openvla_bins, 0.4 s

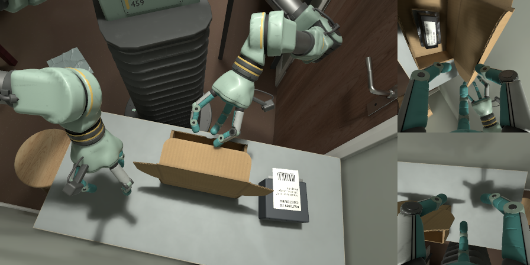R -194 107 520, 2 69 72, -81 -41 42, 73, tips 0 -44 146, 39 22 146, -39 22 147. L 26 0 541, -45 80 39, 52 59 -62, 52, tips 0 33 147, 32 -17 148, -29 -16 147. Base. Camera 1534, 4 -38 -92

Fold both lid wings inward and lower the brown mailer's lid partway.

128 128 128 128 128 128 131 128 128 128 128 128 128 128 128 128 190 124 119 150 129 113 132 128 131 128 127 128 127 125 126 128 128 128 128
